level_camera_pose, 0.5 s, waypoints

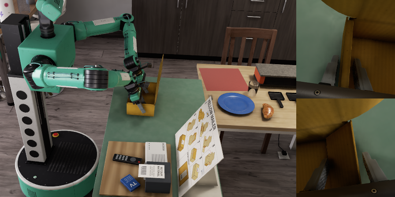R 23 1160 1534, 46 89 -2, -7 1 -100, 61. L 42 1181 1746, 49 87 -8, -15 0 -99, 26. Base. Camera 1208, 2 58 81, 100 -4 0
R506790634546589498493501400061 L511795686549587492485500401026 B500500500

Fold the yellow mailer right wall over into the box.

R507793630553585496493500400000 L511798687551585492485500401026
